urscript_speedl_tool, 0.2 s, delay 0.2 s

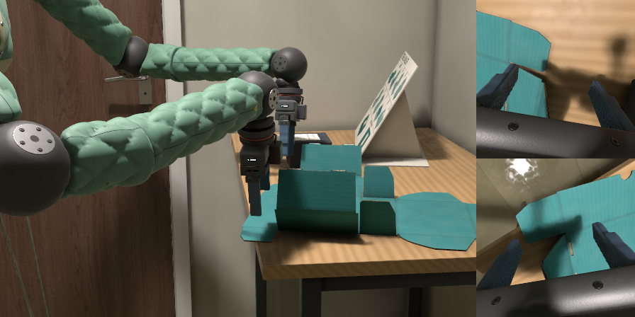R 36 394 1251, 5 98 21, 20 -21 96, 89. L 112 391 1611, -4 98 -22, 21 22 95, 90. Base. Camera 471, 0 25 97, 100 2 0

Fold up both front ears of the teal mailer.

speedl(in_tool([-0.019, 0.031, 0.130, 0.15, 0.03, 0.00]), a=5) # right
rq_move(48) # right
speedl(in_tool([-0.020, -0.023, 0.133, -0.18, 0.01, -0.01]), a=5) # left
rq_move(47) # left
set_base([0.000, 0.000, 0.00])
